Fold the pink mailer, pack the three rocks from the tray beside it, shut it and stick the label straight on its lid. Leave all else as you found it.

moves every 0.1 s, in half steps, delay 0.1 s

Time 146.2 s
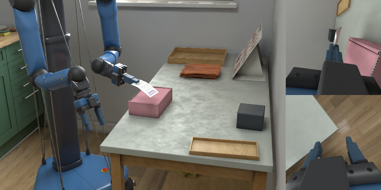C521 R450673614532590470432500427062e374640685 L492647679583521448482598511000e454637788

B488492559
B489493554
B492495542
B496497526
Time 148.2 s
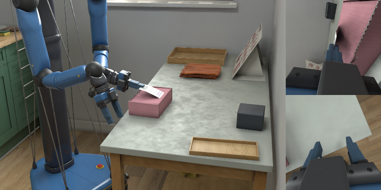C521 R467673630537590477448500415062e380640684 L497663701592521467480598507000e436638800

L496522502500500500514
L497514500500500500509
hold
hold
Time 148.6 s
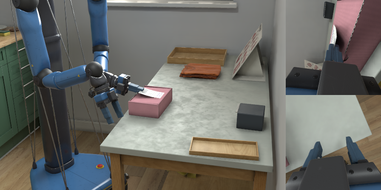C521 R467673630537590477448500415062e380640684 L497667702592521467481598507008e436638799

L496498502
L485494505
L472490510
L467488513
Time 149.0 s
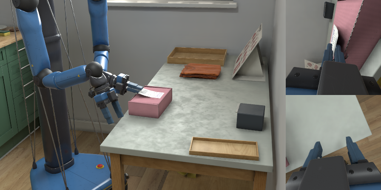C521 R467673630537590477448500415062e380640684 L494666702592521467480598507009e437637800

L470490513
L482494505
L494498500
hold
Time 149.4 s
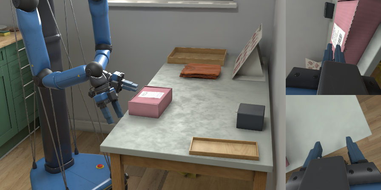C521 R467673630537590477448500415062e380640684 L489664704592521467480598507009e440637802

hold
L519490493510500522491
L540482488516500544500
L554486482517500550500
L561498477517500547500
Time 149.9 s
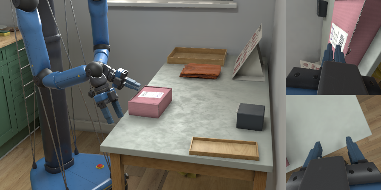C521 R467673630537590477448500415062e380640684 L494662703587538469464592513009e436637801

L568508472516500544500
L572514471515502543500
L565512475512502538500
L551510482509500529500
